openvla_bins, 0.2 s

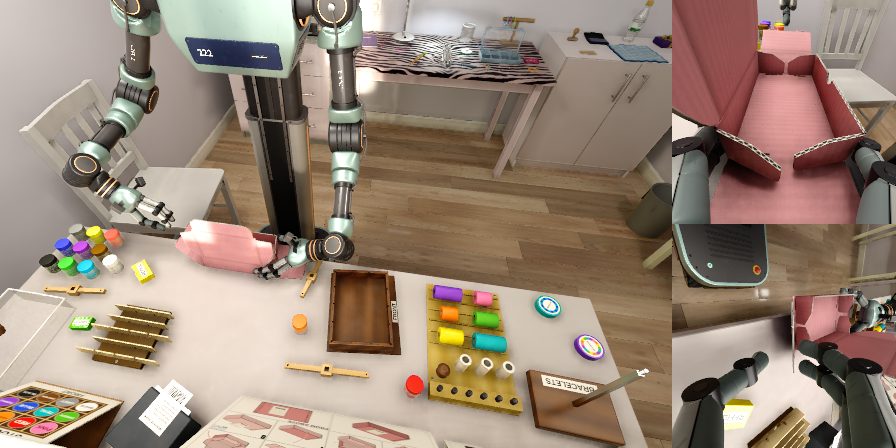R -502 -1 957, 65 58 48, 74 -35 -57, 30, tips 0 -24 145, 12 23 147, -12 23 147. L -203 96 980, -90 14 42, 20 -73 66, 115, tips 0 71 145, 12 -61 150, -12 -61 147. Base. Camera 817, 1 -67 -74

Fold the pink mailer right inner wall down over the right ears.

128 127 129 128 128 128 60 128 128 128 128 128 128 128 128 128 128 128 128 128 128 128 201 128 128 128 128 128 128 128 128 128 128 128 128
